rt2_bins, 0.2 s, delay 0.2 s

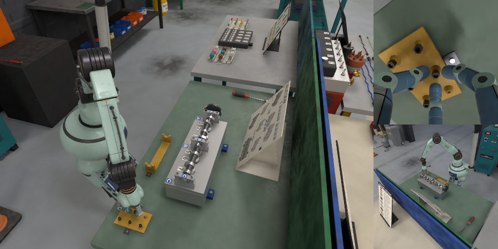R 327 -346 37, -1 0 -100, 86 51 -1, 20, tips 0 -18 147, 16 9 147, -16 9 147. Base. Camera 714 -770 945, -26 70 -66, 94 33 -2

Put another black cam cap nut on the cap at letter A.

0 128 128 128 128 128 128 222 128 130 128 126 127 128 130 127 128 128 128 128
